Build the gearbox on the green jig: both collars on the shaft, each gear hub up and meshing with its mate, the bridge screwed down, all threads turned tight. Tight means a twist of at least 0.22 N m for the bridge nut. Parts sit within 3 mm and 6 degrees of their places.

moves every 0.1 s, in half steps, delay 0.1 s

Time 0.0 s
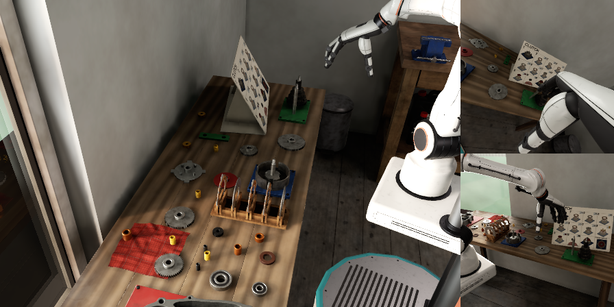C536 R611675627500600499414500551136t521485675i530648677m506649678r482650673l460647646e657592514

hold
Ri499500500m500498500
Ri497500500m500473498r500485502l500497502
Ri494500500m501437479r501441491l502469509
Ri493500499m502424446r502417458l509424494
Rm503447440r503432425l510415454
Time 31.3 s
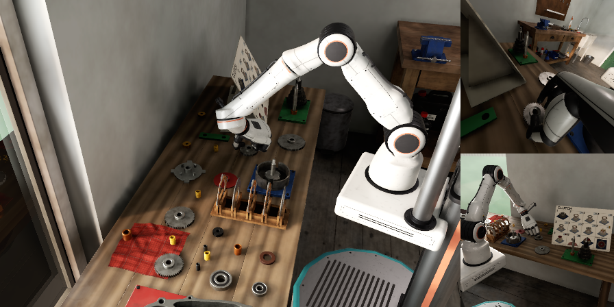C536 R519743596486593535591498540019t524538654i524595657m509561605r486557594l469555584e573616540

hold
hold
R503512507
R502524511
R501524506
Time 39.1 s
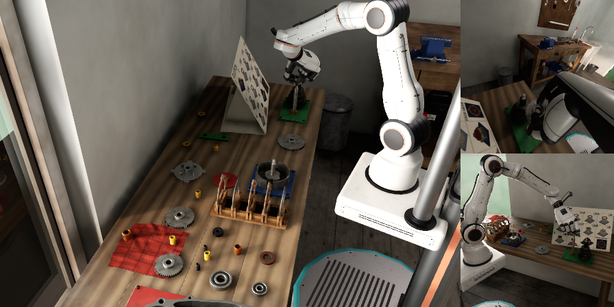C536 R570706666487593535592498540013t525542655i525590657m509564588r486561579l469560572e609600555

R504500499497496506500
R504500499497496508500
R504500501497498508500
R504500501497496508500
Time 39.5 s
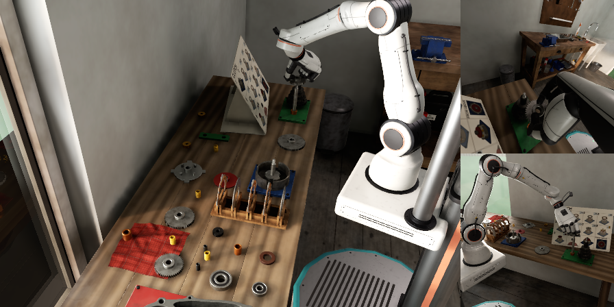C536 R571707666482593533591503542013t525542655i525590657m509564588r486561579l469560572e610599555

R502504498497496508500
R505510497499498506500
R504514499
R502516500
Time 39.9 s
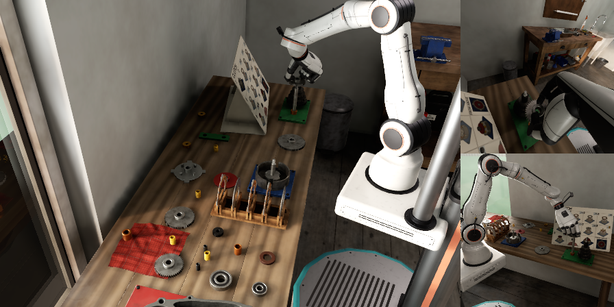C536 R571709666476592530589508544013t525542655i525590657m509564588r486561579l469560572e612599554

R500518498
R500520498
R500520498
R502524498
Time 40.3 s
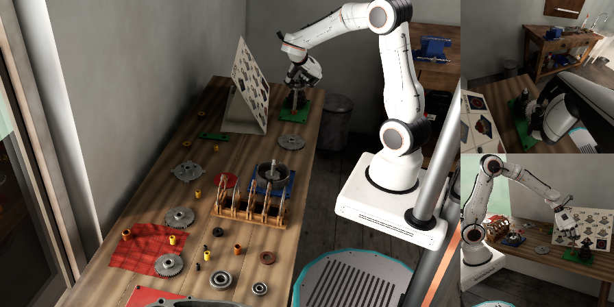C536 R571713666476592530589509544013t525542655i525590657m509564588r486561579l469560572e611600556

R503534496501502496500
R500548498504504490500
R498556498506504491500
R498560498
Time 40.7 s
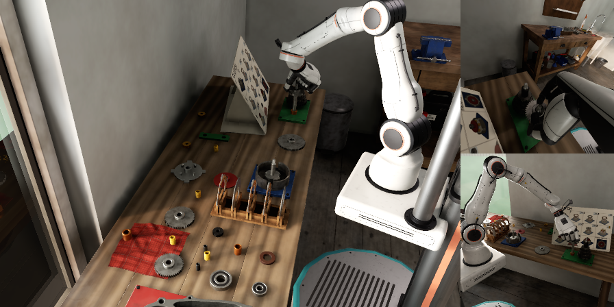C536 R571722666480593532590505543013t525542655i525590657m509564588r486561579l469560572e607602560

R500558498500502498500
R500558500
R500548500
R500532498
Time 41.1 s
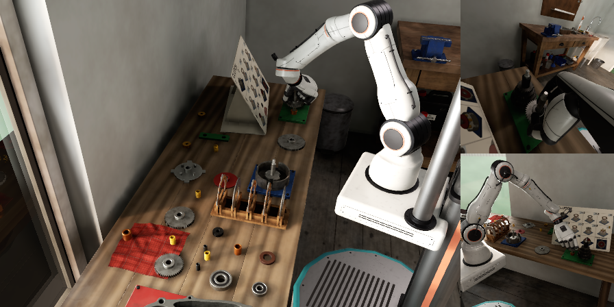C536 R571735666483593533591502541013t525542655i525590657m509564588r486561579l469560572e601607566

R500520498
R500510498
R500502500
hold
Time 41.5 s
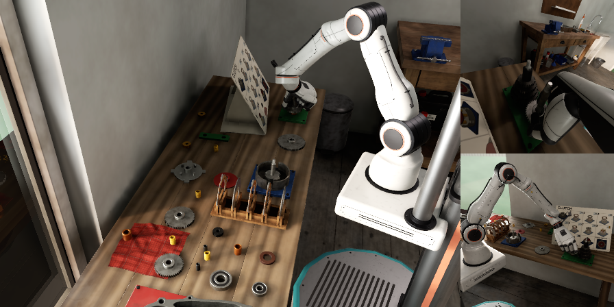C536 R571741666483593533591502541013t525542655i525590657m509564588r486561579l469560572e599610569

hold
R500498498t502515494i503485493
R500500498t501505498i501495498
R500498498t500499500i500501500
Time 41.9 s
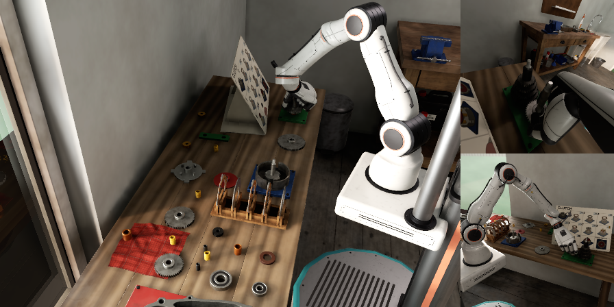C536 R571742666483593533591502541013t525542655i525590657m509564588r486561579l469560572e599610569

Rt500498500
R502494498t500497500i500502500
R502492498t500497500i500503500
R502478498t499497500i499504500m500499502r500499501l500499501
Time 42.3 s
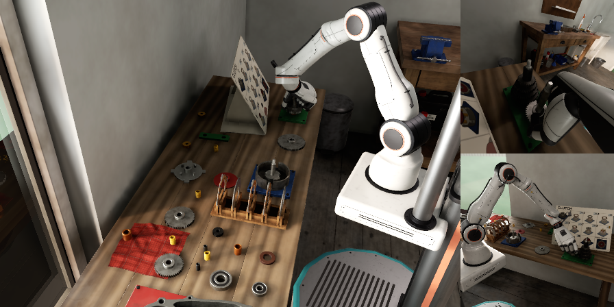C536 R571741666483593533591502542016t525540655i525592657m509564588r486561579l469560572e599610569

R502456498m500499508r500498506l501498505
R502426498t500499500i500501499m500499508r500498505l502496506
R500406498m500500509r500498508l500499506
R500398498m500499508r500500505l500499503
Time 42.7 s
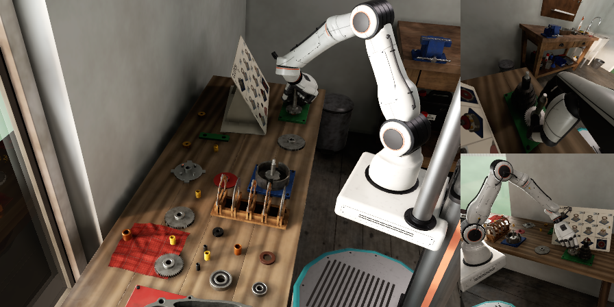C536 R571729666483593533591502541020t524538655i524595657m509563596r486559585l470557577e602606565

R503404496500498500500m500499507r500501505l500500502
R503426496500494500500m500499505r500500503l501500502
R499452494498488498500r500500503l501500502
R488470478498476498500r500499502l500500502
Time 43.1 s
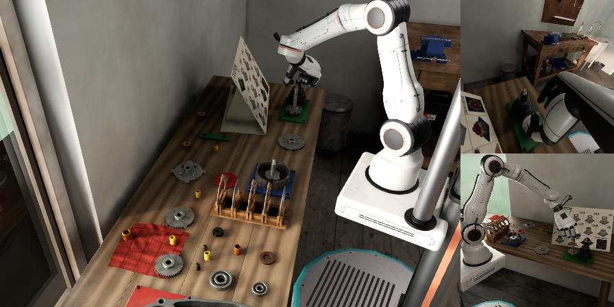C536 R571711665482593532589502545019t524538655i524595656m509562605r486559591l469557581e609600556

R475476455498466498500r500499502l500500502
R465482431498464498500l500500502
R457486418498464498500r500499501
R454494413498468498500l501499501
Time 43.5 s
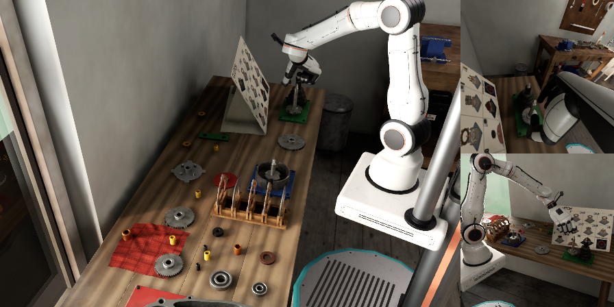C536 R564706654476594526576501565019t524538655i524595656m509562605r486558593l469556583e615596547

R452498413498472498500l501499501
R450500411496474499500l501499501
R450502411496476499500
R450504411498478500500
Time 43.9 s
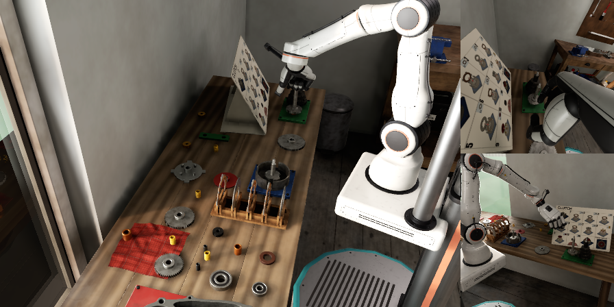C536 R553706634473594520560500580019t524538655i524595656m509562605r486557594l470555584e621593536

R452506413498478500500
R450506413496478499500
R449508415496480499500
R449508415496482499500
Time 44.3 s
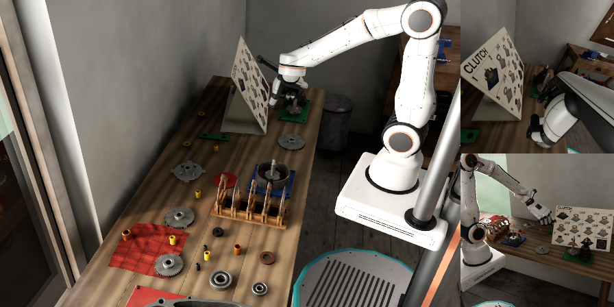C536 R542707614472595515547499588019t524538655i524595656m509562605r486557594l470555584e624592531

R450510413496482499500
R450510413496482499500
R450510413498482500500
R448510410498482500500
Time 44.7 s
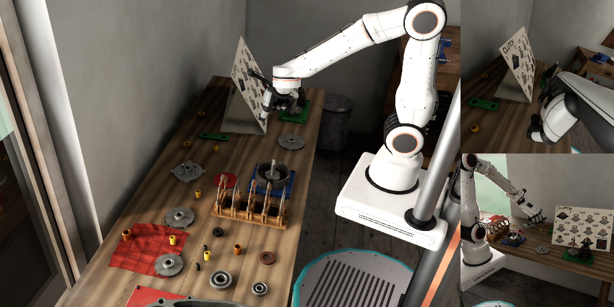C536 R531709595472595511535499594019t524538655i524595656m509562605r486557594l470555584e624592529

R450510413496484499500
R450510411496484499500
R450510413496484499500
R450508413498484500500
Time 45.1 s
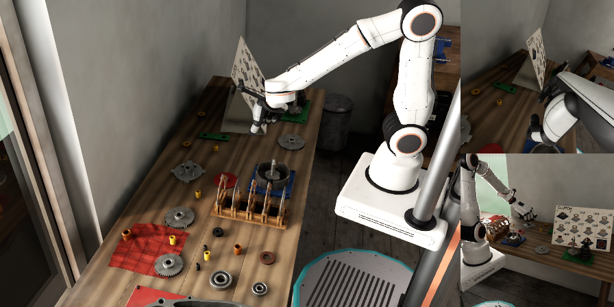C536 R520711575472596508523499597019t524538655i524595656m509562605r486557594l470555584e620592528

R450508411498484500500
R450506413496484499500
R450504411496484499500
R452502411498486500500
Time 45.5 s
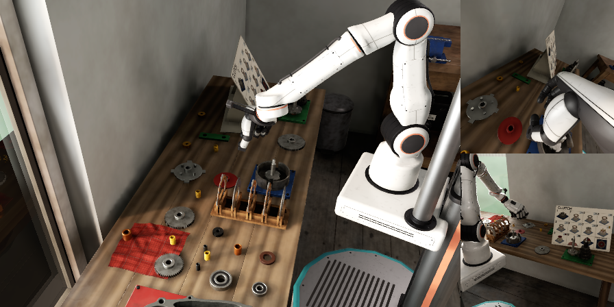C536 R508713555472596504512499599019t524538655i524595656m509562605r486557594l470555584e613594525

R452502411498486500500
R450502411498484500500
R452502413498484500500
R450504411498484500500
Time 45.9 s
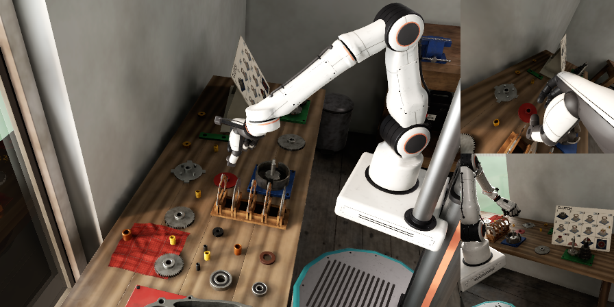C536 R498714535473596502501498600019t524538655i524595656m509562605r486557594l470555584e605596521

R452504409498486500500
R454504411498486500500
R454506413498486500500
R452510411498486500500
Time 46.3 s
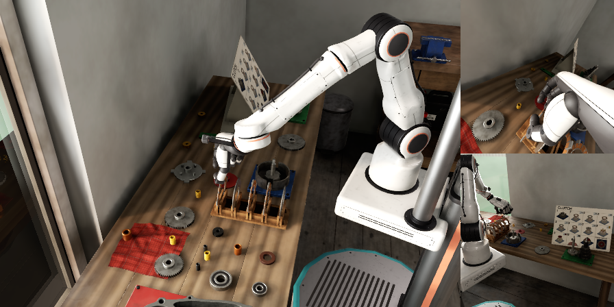C536 R487715515474597499490498600019t524538655i524595656m509562605r486557594l470555584e596600514

R452512411498486500500
R454516411498486500500
R456520412498486500500
R456524414498486502500
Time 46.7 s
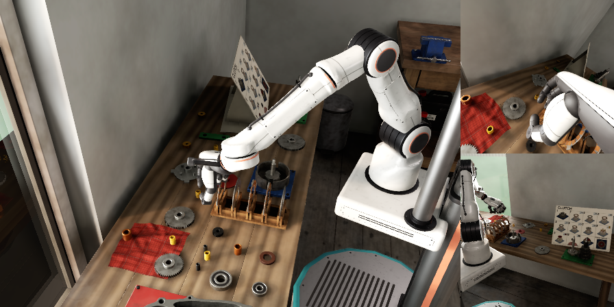C536 R477718495476597497480498598019t524538655i524595656m509562605r486557594l470555584e587607506

R455528416500486502500
R455534416500486500500
R457538418498488500500
R458542422498486502500
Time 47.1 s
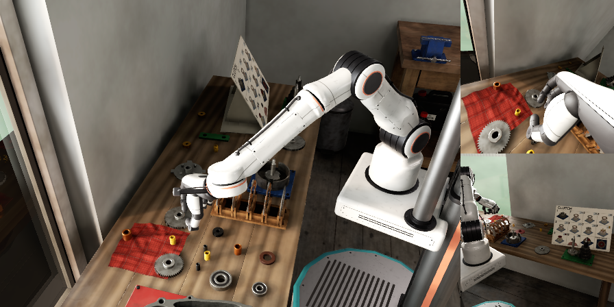C536 R467726475478597495471498596019t524538655i524595656m509562605r486557594l470555584e578617496

R460546424498486502500
R465548431498484502500
R469552440500482502500
R478542460500484502500
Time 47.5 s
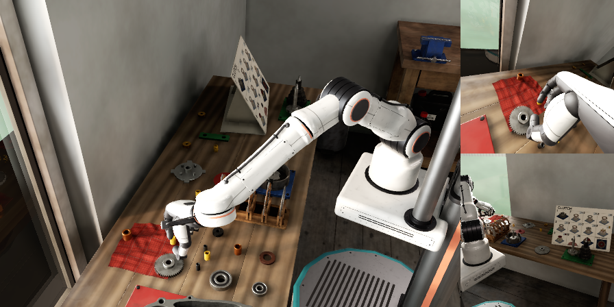C536 R458736459479598493460498592019t524538655i524595656m509562605r486557594l470555584e570631487

R488532478498486502500
R495518493498490502500
R498510500
R500504502500498500500
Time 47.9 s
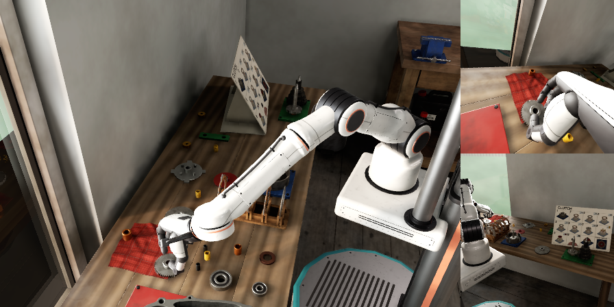C536 R456743454480598491452498588019t524538655i524595656m509562605r486557594l470555584e568637484

R502500502
hold
hold
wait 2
R504496503
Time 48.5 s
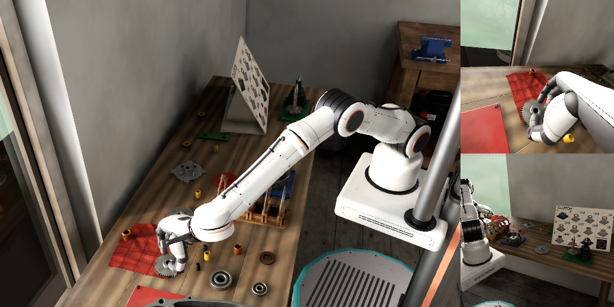C536 R455744454480598491452498587019t524538655i524595656m509562605r486557594l470555584e567637484

R503496505
hold
hold
R502498500
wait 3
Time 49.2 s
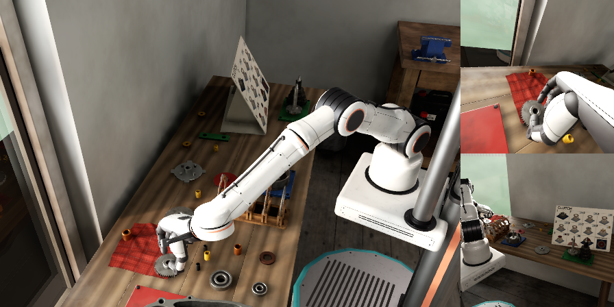C536 R456743455480598491452498587019t524538655i524595656m509562605r486557594l470555584e567637484

hold
R499512504498500502500
R497524506
R497526504
R500518500
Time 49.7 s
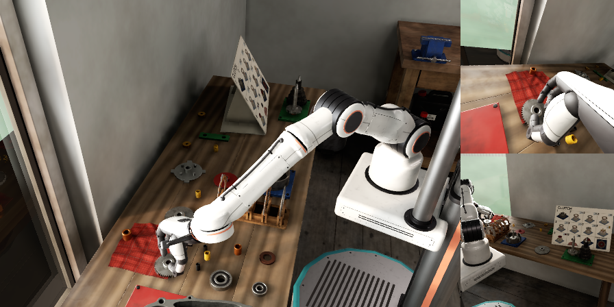C536 R455746455480597490452499587019t524538655i524595656m509562605r486557594l470555584e567638484

R502510500
R502504500
R502502502
hold
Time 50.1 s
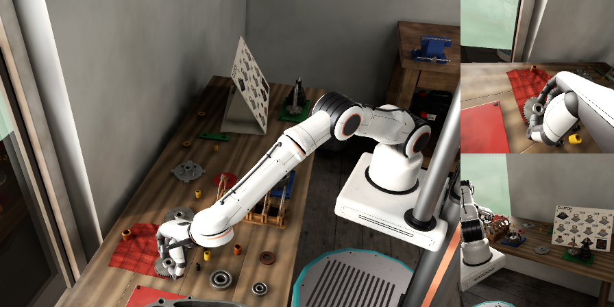C536 R455750455479597490452499587019t524538655i524595656m509562605r486557594l470555584e566640484

R504500501
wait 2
Rt499500500
Rt499502500i500497500
R502502502t500504500i500495500
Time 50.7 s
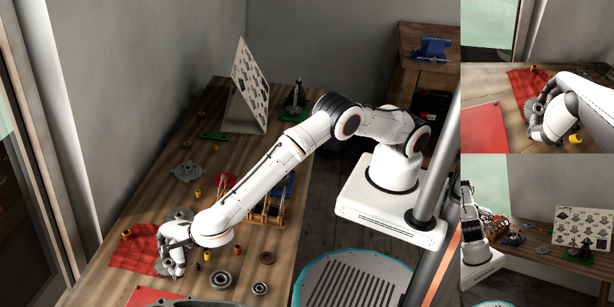C536 R455750455479597490452499587018t524539654i524595656m509562605r486557594l470555584e566640484

hold
R502502502i500501500
Ri501497499
R502500500t501507497i502490496m500500496r500501496l500501497
R502496500t501514495i503483493m500499495r500500496l501500496
R502492500t501515494i503483492m500500495r500500496l501501496
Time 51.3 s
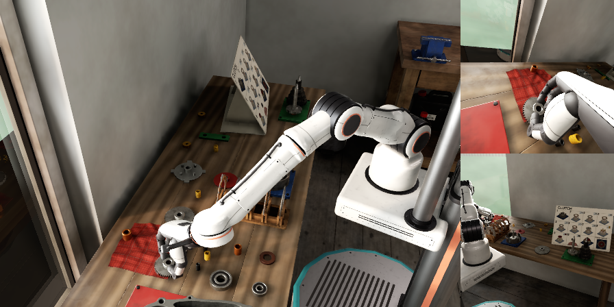C536 R455750455479597490452499587013t525542654i525592656m509562604r486557593l470555584e566640484

R502488500t502517493i503482492m500500495r500500496l501501496
R502486500i503482492m500500496r500500496
R502482500t502518492m500500496r500501496l500501497
R502480500m500500496r499501496l500501497
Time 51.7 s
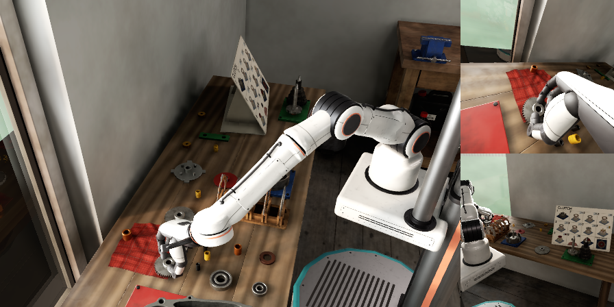C536 R455749455480597490452499588012t525542655i525590657m509561597r486557587l470557578e566639484

R502482500i503482491m500500496r499501496l500501497
R502486502m500500496r499501496l500501497
R502490502
Rm500501497r500502498l500501498
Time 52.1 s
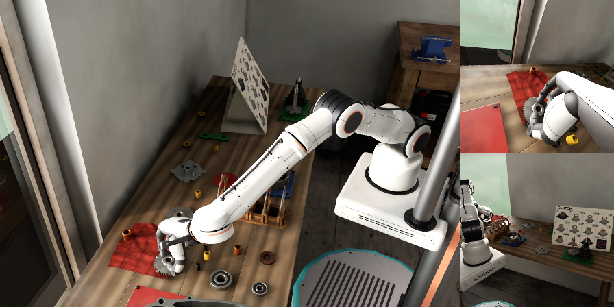C536 R455746455479597490452499587012t525542655i525590657m509562592r486558582l469558574e567638485

hold
R504494501500498500500m500502498r500502498
R504482503500494500500
R505466507500490500500
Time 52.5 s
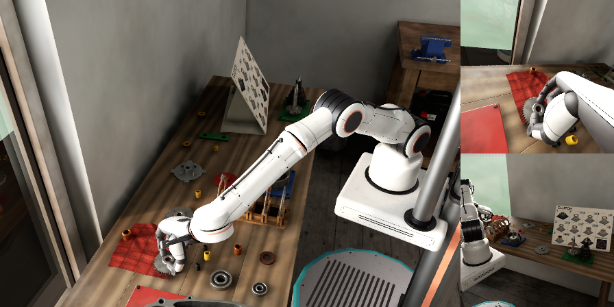C536 R455746455480597490451499587013t525542655i525590657m509563589r486560580l469559572e567637485

R512446522500482502500
R524436540500476500500
R535430560500476500500
R541434572500476500500
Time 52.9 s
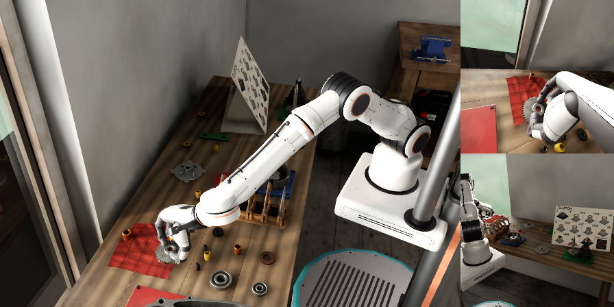C536 R457737459481597488440498580013t525542655i525590657m509564589r486561579l469559572e572626491

R544440576500478500500
R543446580500480498500
R543452580500482498500
R545454583502484500500
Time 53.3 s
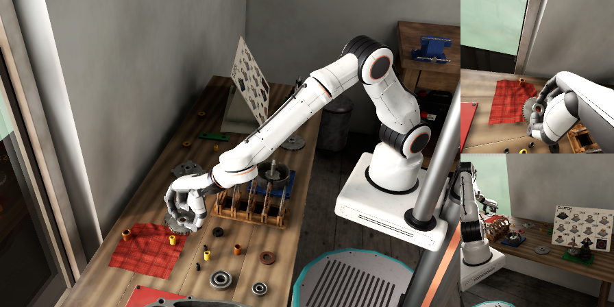C536 R466724476483597484427499568013t525542655i525590657m509564589r486561579l469559572e585609504

R545458581502486500500
R546462579500486498500
R544466576500486498500
R542468578502486500500
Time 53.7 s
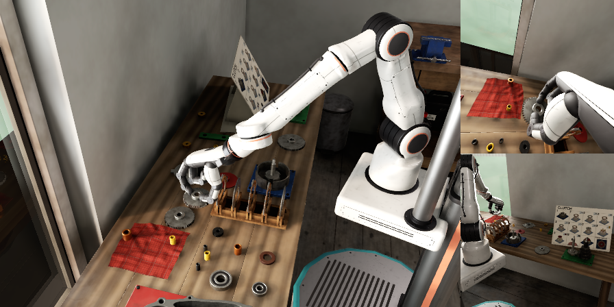C536 R476716493485597482419498559013t525542655i525590657m509564589r486561579l469559572e599599516

R545468583502486500500
R547468583500486498500
R544472578500486498500
R539478569500488500500
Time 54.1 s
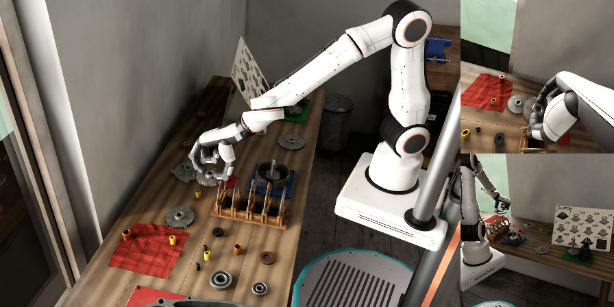C536 R485710511487597481413498549013t525542655i525590657m509564589r486561579l469559572e612594523

R536480563500488500500
R533482558502490498500
R530484552502490498500
R530488552500490498500
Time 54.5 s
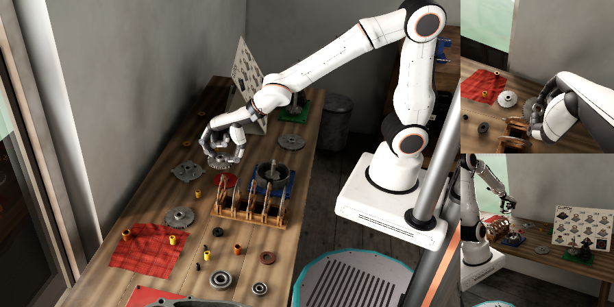C536 R493706525488597480409498542013t525542655i525590657m509564589r486561579l469559572e622592527

R530486552500490500500
R532488554500490500500
R531486556502490500500
R535486560502488498500
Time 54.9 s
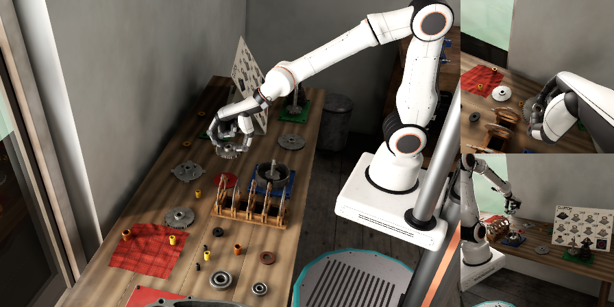C536 R499704536490597479406498535013t525542655i525590657m509564589r486561579l469559572e627592527

R540486565500488498500
R542486574500486500500
R547486583500484500500
R550486589502484498500
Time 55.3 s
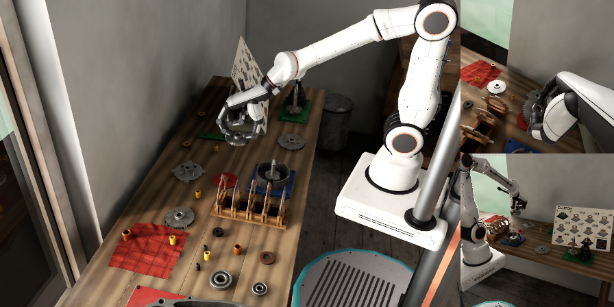C536 R507701550492597478403498526013t525542655i525590657m509564589r486561579l469559572e631592527

R550484589502486498500
R548484587500486498500
R550484589500484498500
R552486588500486498500
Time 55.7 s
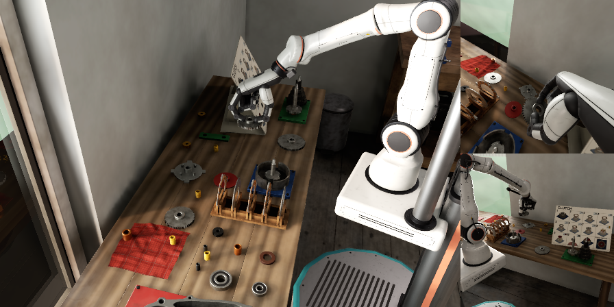C536 R517698569494597477401497515013t525542655i525590657m509564589r486561579l469559572e629592529

R552484590503486496500
R550486587503486496500
R550486587501488496500
R552488590501488496500
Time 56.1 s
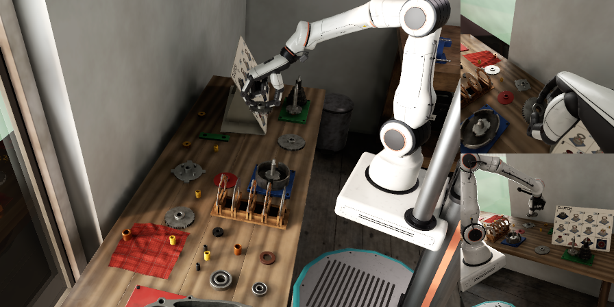C536 R528695589496597477400497504013t525542655i525590657m509564589r486561579l469559572e625592535

R552488588500488498500
R552490588500488498500
R550490587501490496500
R550492589501490496500
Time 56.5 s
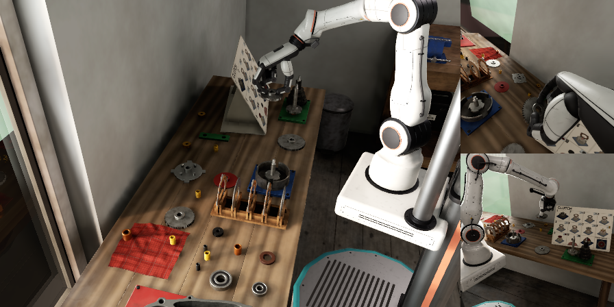C536 R539692608497597477400496496013t525542655i525590657m509564589r486561579l469559572e622594546

R550494587501490496500
R552498588501492496500
R552500588500492498500
R551502585500492498500
